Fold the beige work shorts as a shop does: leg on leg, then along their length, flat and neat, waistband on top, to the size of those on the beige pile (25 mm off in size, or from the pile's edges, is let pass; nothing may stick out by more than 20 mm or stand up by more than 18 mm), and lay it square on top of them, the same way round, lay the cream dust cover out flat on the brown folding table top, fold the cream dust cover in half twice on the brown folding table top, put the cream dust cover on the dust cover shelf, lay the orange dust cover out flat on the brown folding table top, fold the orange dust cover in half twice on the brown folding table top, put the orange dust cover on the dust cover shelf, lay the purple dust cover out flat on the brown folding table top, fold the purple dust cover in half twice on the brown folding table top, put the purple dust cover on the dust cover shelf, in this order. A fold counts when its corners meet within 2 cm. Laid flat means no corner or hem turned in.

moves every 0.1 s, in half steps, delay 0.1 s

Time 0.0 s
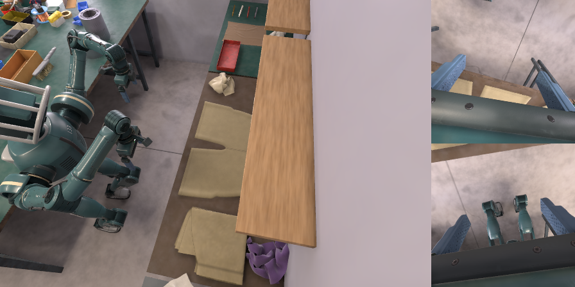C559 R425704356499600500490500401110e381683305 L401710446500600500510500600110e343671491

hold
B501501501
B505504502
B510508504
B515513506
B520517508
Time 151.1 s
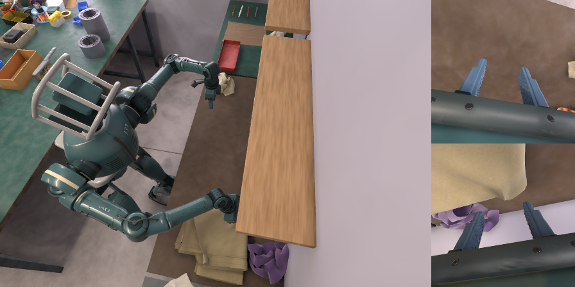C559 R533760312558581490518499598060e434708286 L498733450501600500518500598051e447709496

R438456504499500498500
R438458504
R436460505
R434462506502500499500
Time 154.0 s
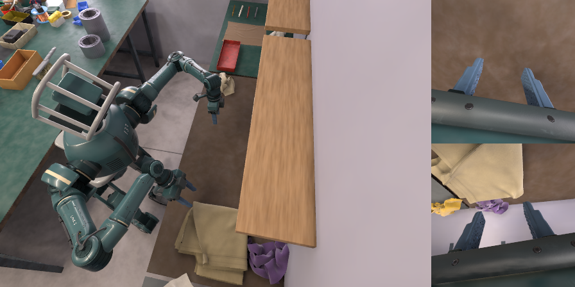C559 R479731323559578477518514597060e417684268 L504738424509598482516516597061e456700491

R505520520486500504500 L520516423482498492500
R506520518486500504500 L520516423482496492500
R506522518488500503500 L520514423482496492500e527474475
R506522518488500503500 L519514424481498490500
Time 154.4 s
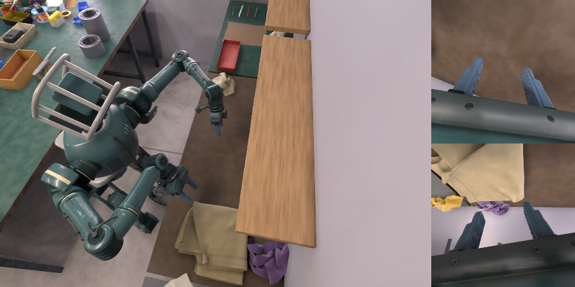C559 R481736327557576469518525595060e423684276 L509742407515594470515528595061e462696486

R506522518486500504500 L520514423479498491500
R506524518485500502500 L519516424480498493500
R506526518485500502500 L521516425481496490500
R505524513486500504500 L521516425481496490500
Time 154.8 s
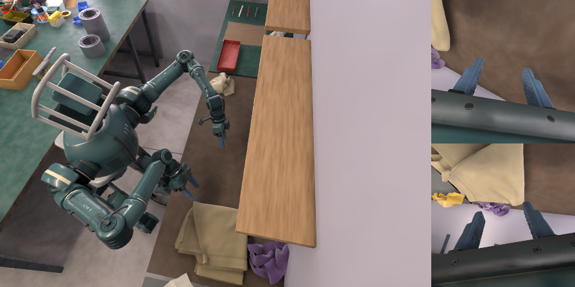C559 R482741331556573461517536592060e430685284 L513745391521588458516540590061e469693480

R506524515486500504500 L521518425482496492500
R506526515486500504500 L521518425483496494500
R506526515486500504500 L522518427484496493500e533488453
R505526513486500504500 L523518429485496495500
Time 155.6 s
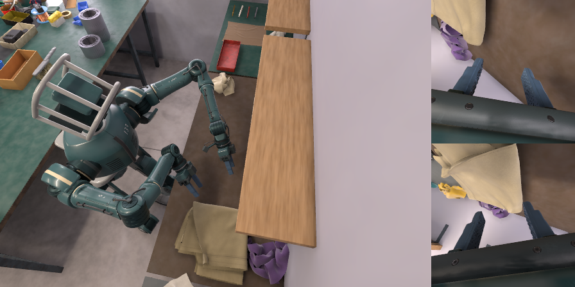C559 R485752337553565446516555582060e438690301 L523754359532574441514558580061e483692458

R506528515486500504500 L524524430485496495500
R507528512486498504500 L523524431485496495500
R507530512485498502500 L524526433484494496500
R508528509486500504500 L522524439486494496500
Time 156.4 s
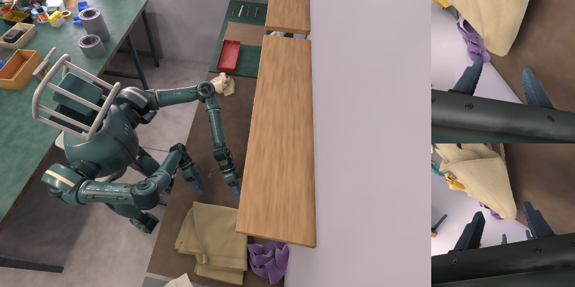C559 R487763341551555434513571569060e442697315 L532763334540560431513571569061e491706440

R498504501498500501500e500500504
L502500499
hold
R502500499500500500515 L500502500500500500515
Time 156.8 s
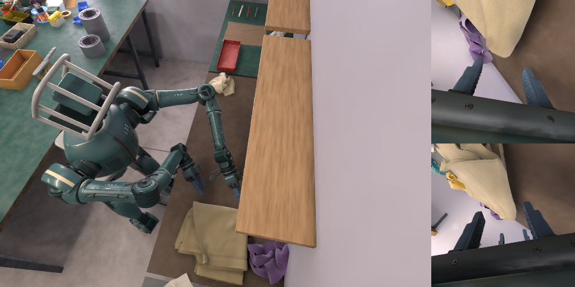C559 R487764342550555433513572569060e442697315 L532764333541559430513572568061e491706439

R499506494 L500506496
R497512488 L498512489
R496520481 L496520481500498500500
R493526476 L496524477
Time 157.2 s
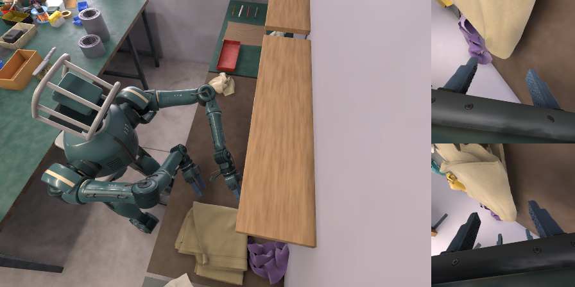C559 R487766340550555433513572569075e442698314 L532766331541559430513572568076e491709437

R492530474 L496526472
R493528472 L496526472
R495524471500498500500 L495524471
R492522470 L494520469
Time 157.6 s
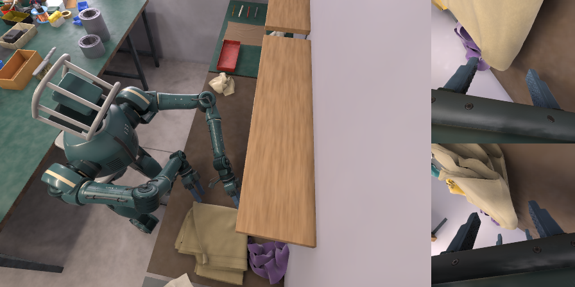C559 R486772334551555433513572569075e442700309 L531772325541559430512572568076e491714431

R493518472 L495516471
R494512473 L494514473
R495508480 L497508479
R498504485 L496504486
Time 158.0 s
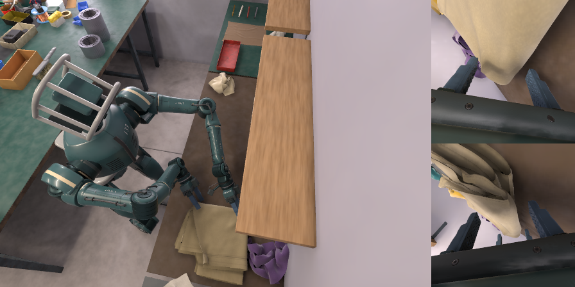C559 R484775328551555434512572569075e441701305 L530775319541559430512572568076e491717426

R498502492 L498502492
hold
R500500500
hold
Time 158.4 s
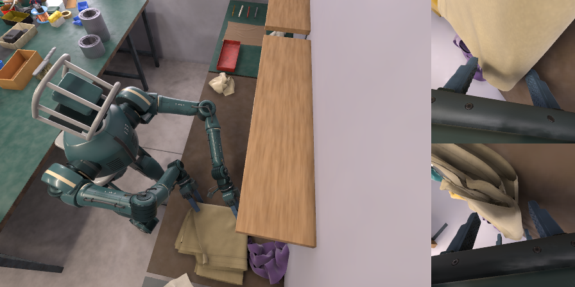C559 R484775326551555434512572569075e441701304 L530775318541559430512572568076e491718425

hold
R500500496 L498500497
R499500491 L498500492e499498491
R498500489 L497500490e499496491
R498502489 L497500490499500498500e499500491
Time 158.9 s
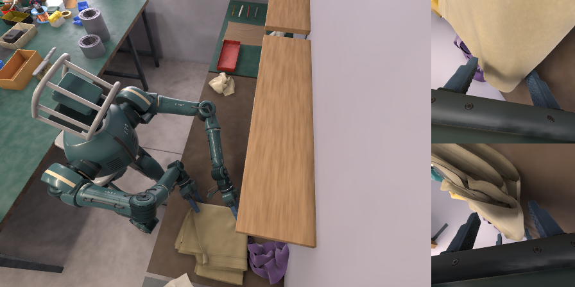C559 R484775325551555434512572569075e440701303 L529775316541559430513572568076e491717423

R498502489502502499500 L497500490
R498500489 L497500490
R498498489 L498500492
R498498489 L498500492
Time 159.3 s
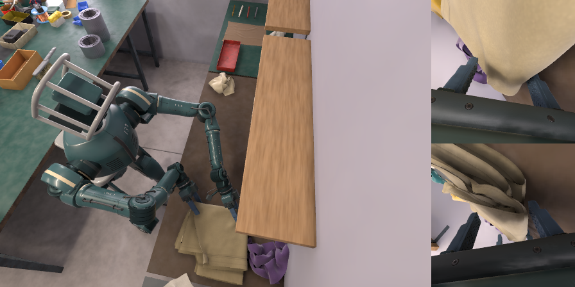C559 R484776322551555434513571569075e440700301 L529776314542558430513572568076e491718422

L499500494
hold
hold
R500498500 L500496500
R499494498 L499492498
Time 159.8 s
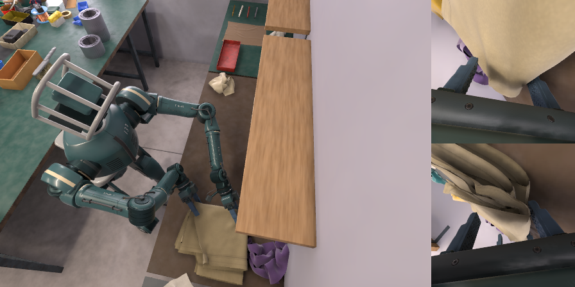C559 R484775322551555434513571569075e440700301 L529775314542558430513572568076e491718421

R499490498 L499488498
R500488500497500499500 L499488498
R500486500 L500486500
R500486500 L500486500501502502500
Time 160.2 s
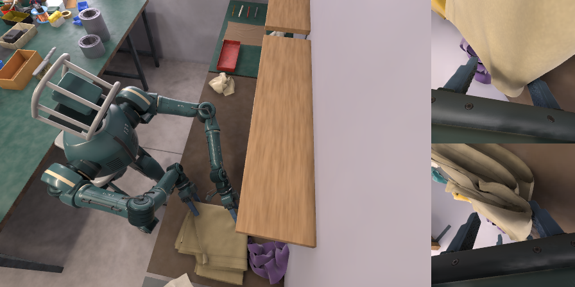C559 R483773322551554433513572568075e440698301 L528773313542558430513572568076e491716421

R499488498 L502488499
R500490500 L501490497
R500492500500498500500 L499492498
R500494500 L499492498
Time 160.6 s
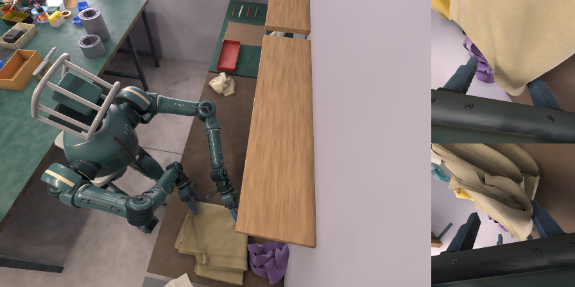C559 R483771321551554433513572568075e439697300 L529771313541559430513572568076e491714421

hold
hold
hold
R500502500500500500460 L501502502500500500460
R499504503501500502460 L500506504500500500460
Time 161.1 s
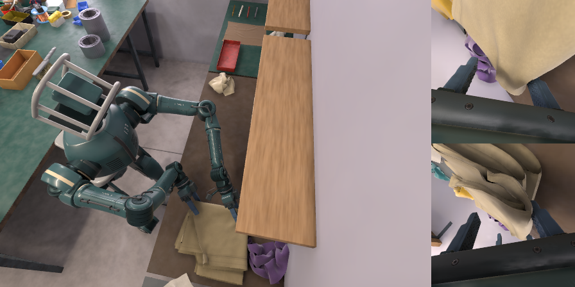C559 R483770321551554434513572569075e439696300 L529770313541559430513572568076e491714421

R500506504501500502460 L501508506500500500460
R501506506500502500460 L500506504500500500460
R500506504500502500460 L500506504500500500460
R500506504500500500460 L500508504500498500460
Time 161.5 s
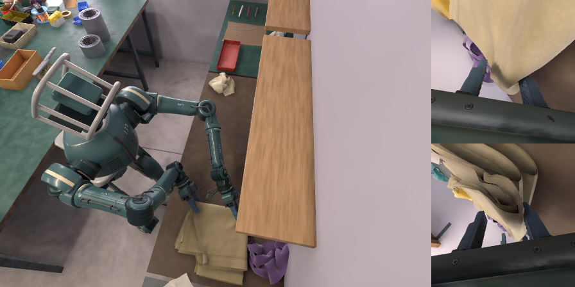C559 R484771322551555433513572569045e440698301 L529771314541559430513572568040e491715422

R500508504500500500460 L500508504500498500464
R502508503 L500508504
R502506503 L500506504
R500506504 L500506504
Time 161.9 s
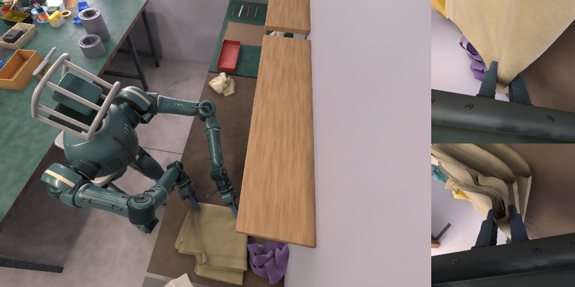C559 R484773323550555433513572569013e440699302 L529773315541559431512572568017e491716423

hold
hold
hold
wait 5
R499496498504500500500 L499498498506500499500
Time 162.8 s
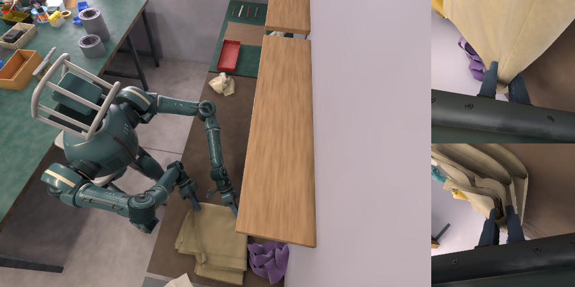C559 R484774324551555433513572569012e440699302 L529773316541559431512572568017e491717423

R500492496511500498500 L500494496510500497500
R499486491517500497500 L499486491516502495500e503460468
R498480492519500496500 L497480488520502495500
R497476490520500495500 L496474486521500497500
